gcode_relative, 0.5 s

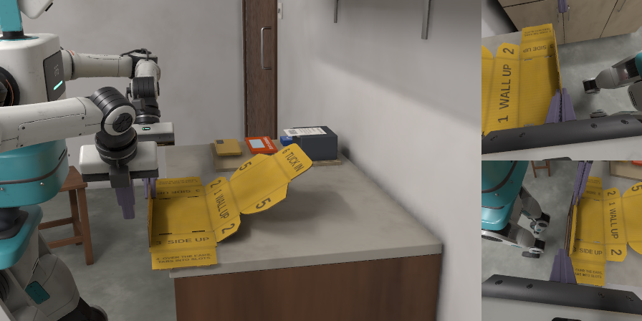R 300 -253 935, 0 50 -86, 100 0 0, 0. L 333 -35 884, 0 -50 -87, -100 0 0, 3. Base. Camera 387 -1226 1337, 13 94 -31, 99 -14 -2

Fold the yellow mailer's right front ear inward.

T1 G91 G1 X30.7 Y21.7 Z-46.3
T2 G91 G1 X0.0 Y0.0 Z0.0 A0.0 B0.0 C0.0 S0.0
